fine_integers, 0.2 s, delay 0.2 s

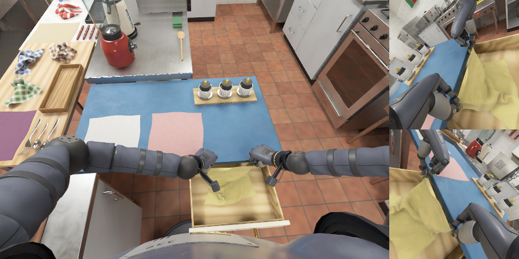R 384 -278 874, 0 0 -100, 82 57 0, 0, tips 9 44 123, 17 50 125, 6 45 63, -10 43 56, -22 41 51. L 383 -84 874, 0 0 -100, -70 71 0, 0, tips 14 -32 124, 18 -45 124, 6 -45 63, -10 -43 56, -22 -41 51. Base. Head -5 58. Camera 119 -6 1610, 53 -5 -85, -9 -100 0
38359,-27796,87353,14531,27842,52,0,922,4409,12306,1746,4961,12516,621,4467,6251,-1011,4270,5563,-2178,4143,5075,38337,-8427,87438,11882,-29040,29,0,1402,-3201,12372,1768,-4518,12359,613,-4491,6294,-993,-4325,5595,-2181,-4143,5099,0,0,0,-876,10110

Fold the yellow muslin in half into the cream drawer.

36838,-27929,90049,13658,28269,16,0,1873,7025,11028,2252,2158,10964,620,4468,6292,-1021,4278,5555,-2125,4121,5107,37126,-8261,89804,10240,-29645,49,0,1809,-5960,11280,2301,-2006,10883,614,-4493,6285,-1005,-4351,5581,-2139,-4128,5142,1,0,4,-870,10104
